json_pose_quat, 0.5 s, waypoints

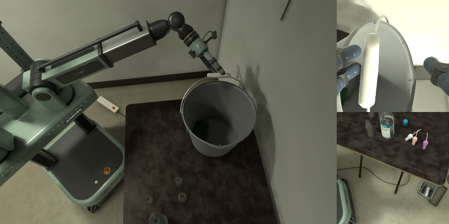R 649 -263 335, 26 72 -64, 95 -32 3, 126, tips 0 -75 146, 12 74 147, -12 74 147. L 609 620 344, 90 -7 -43, 35 -46 82, 73, tips 0 45 145, 12 -44 147, -12 -45 147. Camera 862 130 1066, -36 30 -89, 75 66 -8
{"right": {"position": [0.649, -0.263, 0.335], "rotation": [0.236, -0.734, -0.532, -0.350], "gripper": 0.126, "thumb": [0.000, -0.075, 0.146], "index": [0.012, 0.074, 0.147], "middle": [-0.012, 0.074, 0.147]}, "left": {"position": [0.609, 0.620, 0.344], "rotation": [0.303, 0.731, 0.422, 0.441], "gripper": 0.073, "thumb": [0.000, 0.045, 0.145], "index": [0.012, -0.044, 0.147], "middle": [-0.012, -0.045, 0.147]}}

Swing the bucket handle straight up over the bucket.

{"left": {"position": [0.652, 0.563, 0.406], "rotation": [0.175, 0.799, 0.393, 0.419], "gripper": 0.072, "thumb": [0.000, 0.045, 0.146], "middle": [-0.012, -0.042, 0.147]}}
